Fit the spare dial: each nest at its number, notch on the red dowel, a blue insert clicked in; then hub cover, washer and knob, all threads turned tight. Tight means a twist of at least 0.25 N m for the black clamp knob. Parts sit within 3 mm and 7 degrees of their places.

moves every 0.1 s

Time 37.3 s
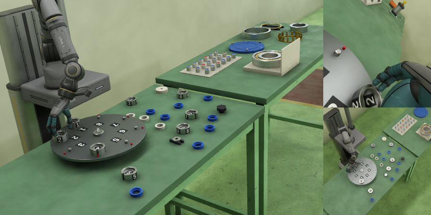C524 R395670608500600500433500426054t513506605i519572605m504572606e383563672

R567496509500466500500i500508500m501508500
R571499510500463500500t500497500i501502500
R573500510500462499500
R573500510500462499500m500499500
R573500510500462499500
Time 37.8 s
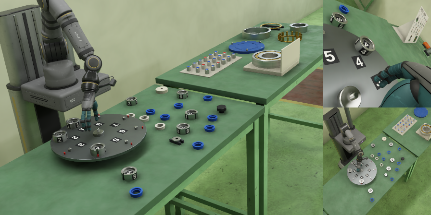C524 R423669613500600500477500403069t513499605i520580606m505580606e388563674

R573499510500462500500
R573500511500462500500e511509488
R573500510500462499500
R573501510500462499500
R573501510500462499500
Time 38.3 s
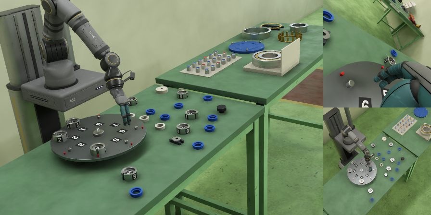C524 R453669618499600500531500405068t513499605i520580606m505580606e394567669

R573502510500462499500
R572503509500462499500
R572506509500462499500
R572509509500462499500
R571514509500463499500
